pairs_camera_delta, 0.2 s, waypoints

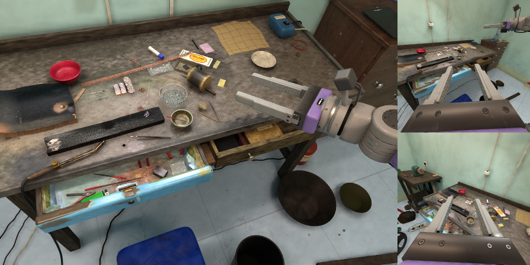R 99 -85 537, -83 -37 41, 55 -64 54, 54. L -155 230 378, 27 -64 72, 96 14 -24, 54. Camera 720, 9 -58 -81

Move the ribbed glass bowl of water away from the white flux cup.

R: position x=-17 y=-12 z=+48 rotation rx=-4.4 ry=+3.5 rz=+0.0 grip=-7 | L: position x=+0 y=-27 z=+36 rotation rx=-3.9 ry=-2.3 rz=-5.0 grip=-8
